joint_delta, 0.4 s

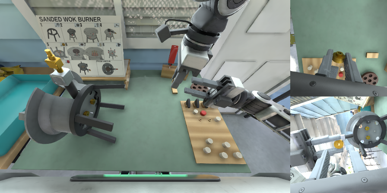R joints -13 62 -3 123 158 -47 -7, 341 -155 264, 22 97 14, 3 14 -99, 40. L joints 128 -12 -110 81 130 -81 158, 353 -100 275, 3 15 -99, 98 -22 0, 25. Torso joints 419. Base. Head 0 52. Camera 115 0 497, 62 0 -79, 0 -100 0

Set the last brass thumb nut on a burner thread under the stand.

R584445435525391551595500 L501500501499500498498475 T499 B500500500 E501499
